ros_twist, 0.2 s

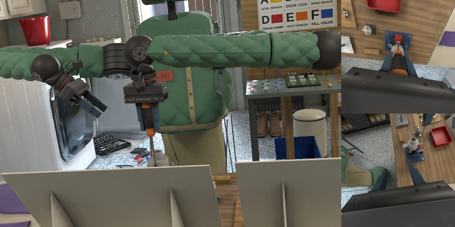R 552 -192 243, 0 71 -70, 100 0 0, 55. L 682 -11 220, 0 0 -100, -15 -99 0, 29. Camera 1869 259 584, -95 -17 -27, -14 98 -12

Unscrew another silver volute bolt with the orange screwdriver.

right_twist: {linear: {x: 0.000, y: 0.000, z: 0.000}, angular: {x: 0.00, y: 0.00, z: 0.00}}
right_gripper: {position: 0.055}
left_twist: {linear: {x: 0.000, y: -0.002, z: 0.002}, angular: {x: 0.02, y: -0.03, z: -2.02}}
left_gripper: {position: 0.000}
